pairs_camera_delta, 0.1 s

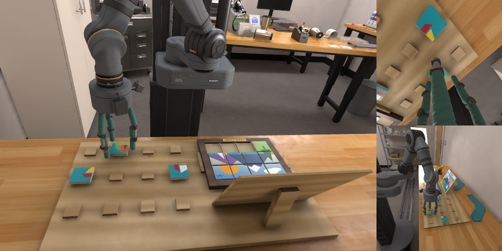R -208 58 675, -8 82 56, -99 -3 -11, 72. Base. Camera 483, 8 -82 -56

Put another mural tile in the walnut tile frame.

position x=+0 y=+0 z=+0 grip=-24
